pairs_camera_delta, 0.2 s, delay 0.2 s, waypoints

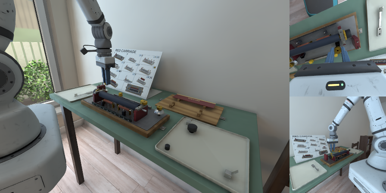R -189 -75 661, -2 93 37, -63 -30 72, 22. Base. Camera 307, 4 -93 -37

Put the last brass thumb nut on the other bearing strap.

position x=-20 y=+4 z=+13 rotation rx=+0.5 ry=-11.8 rz=-3.9 grip=-22 | base forward=+0 left=+0 turn_left=+0.0
